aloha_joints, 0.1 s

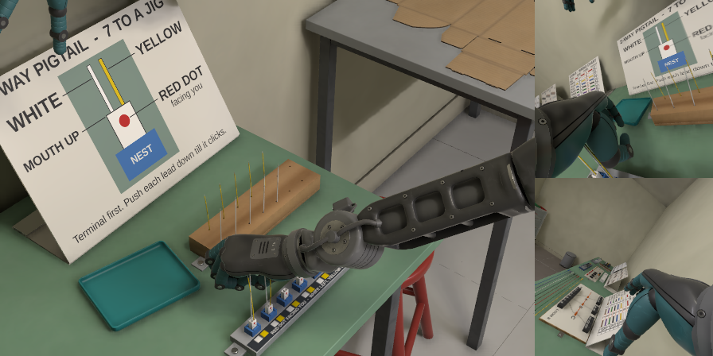R joints 8 7 -26 129 -8 -75 19, 519 -78 405, 41 8 -91, 90 15 41, 96, tips 15 -12 123, 21 106 124, 4 106 125, -13 107 122. L joints 10 50 -65 94 -17 3 61, 361 131 46, 12 -35 -93, -67 66 -33, 6, tips 18 -32 106, 18 -62 108, 6 -44 74, -10 -40 65. Torso joints 544. Base. Camera 830 818 941, -47 -61 -64, -79 62 -1
[0.166, 0.869, -1.142, 1.638, -0.301, 0.050, 1.064, 0.06, 0.018, -0.032, 0.106, 0.018, -0.062, 0.108, 0.006, -0.044, 0.074, -0.010, -0.040, 0.065, 0.146, 0.130, -0.454, 2.258, -0.144, -1.310, 0.328, 1.00, 0.015, -0.012, 0.123, 0.021, 0.106, 0.124, 0.004, 0.106, 0.125, -0.013, 0.107, 0.122, 0.544, 0.000, 0.000, 0.000]

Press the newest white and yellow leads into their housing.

[0.117, 0.830, -1.096, 1.575, -0.317, 0.116, 1.056, 0.06, 0.018, -0.032, 0.106, 0.017, -0.062, 0.108, 0.006, -0.044, 0.074, -0.010, -0.041, 0.065, 0.144, 0.131, -0.453, 2.267, -0.141, -1.318, 0.327, 1.00, 0.015, -0.012, 0.123, 0.021, 0.106, 0.124, 0.004, 0.106, 0.125, -0.013, 0.107, 0.122, 0.542, 0.000, 0.000, 0.000]
